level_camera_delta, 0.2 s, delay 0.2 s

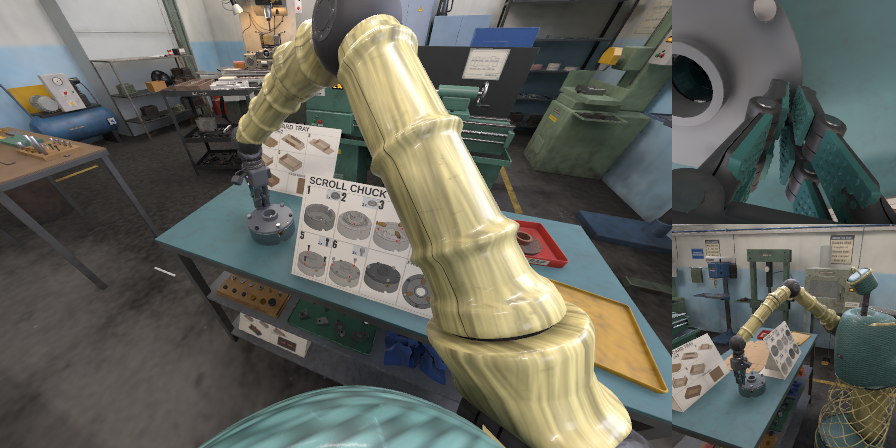R -272 471 680, -2 100 0, -64 -1 77, 6. Base. Head -20 40. Camera 555, 0 64 77, 100 0 0

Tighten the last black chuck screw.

R501500500499573500513 B500500500
